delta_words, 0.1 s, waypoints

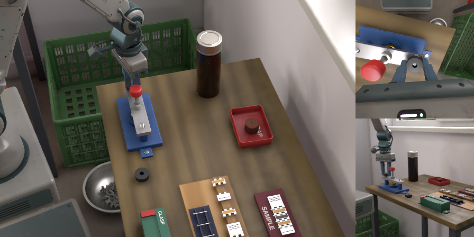R -138 1096 1090, 0 100 0, -50 0 86, 34. Base. Camera 1180, -1 75 66, 100 2 0

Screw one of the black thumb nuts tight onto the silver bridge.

R down 2 away 1 cw 16 close 10 B501500500
